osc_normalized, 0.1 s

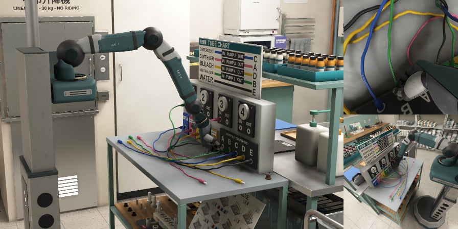R 686 -151 52, 58 -61 -54, 0 66 -75, 1, tips 15 34 124, 16 58 126, 6 43 74. Camera -392 -2022 707, 40 89 -22, 91 -41 0

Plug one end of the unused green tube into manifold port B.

[0.000, 0.000, 0.000, 0.000, 0.000, 0.000, 1.00, -0.001, 0.009, 0.003, 0.000, 0.000, 0.000, 0.000, 0.000, 0.000]
